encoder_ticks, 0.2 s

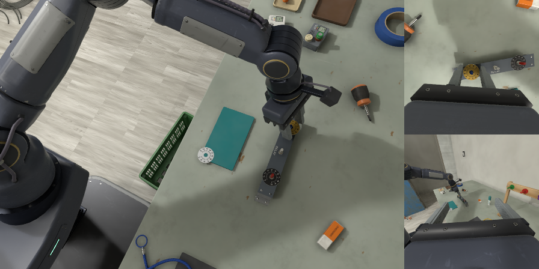R joints -9 -3 -5 135 93 46 43, 383 -38 337, 48 86 -15, 88 -48 3, 110. L joints -113 -50 -127 73 -51 53 155, 528 532 56, 32 -7 -94, -21 -98 0, 39. Torso joints 495. Camera 516 232 677, -25 29 -93, 88 46 -9
1946,2017,1992,3583,3100,2576,2535,110,758,1479,600,2875,1464,2654,3813,39,495

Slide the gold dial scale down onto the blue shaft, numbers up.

1946,2017,1992,3583,3101,2576,2535,110,758,1473,596,2879,1459,2645,3816,35,495
